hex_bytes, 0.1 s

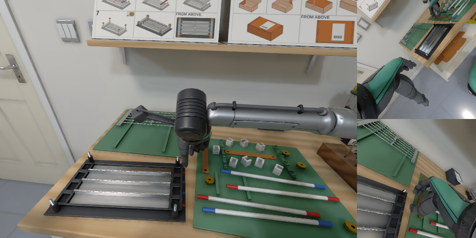R 34 304 317, 0 100 1, 25 -1 97, 32, tips 15 24 124, 24 70 126, 6 71 125, -10 40 67, -21 39 60. L -403 185 46, 0 100 0, -42 -1 -91, 96, tips 15 12 123, 21 -106 124, 4 -106 125, -13 -107 122, -28 -104 102. Base. Head -6 14. Camera 1196, 1 49 87, 100 -3 0

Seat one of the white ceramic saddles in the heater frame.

70C8887F9806812879AF18007F67F48008008007F380A801800800800800800800800800800800800800000800800800800800800800800800800800800800800800800800800800800
